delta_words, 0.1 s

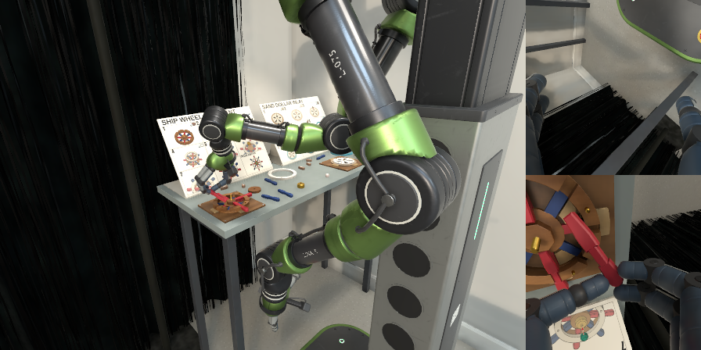R -185 365 842, -42 91 1, -67 -31 -68, 5, tips 0 -13 129, 12 12 131, -12 7 130. L 36 607 631, 22 72 66, -41 68 -61, 126, tips 0 75 145, 12 -74 147, -12 -74 147. Base. Camera 1225, -1 35 94, 100 4 0

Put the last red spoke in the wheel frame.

R right 2 near 13 tipaway 7 ccw 20 tipright 7 close 3t500501499i500497499m500501500 L right 0 B500500500
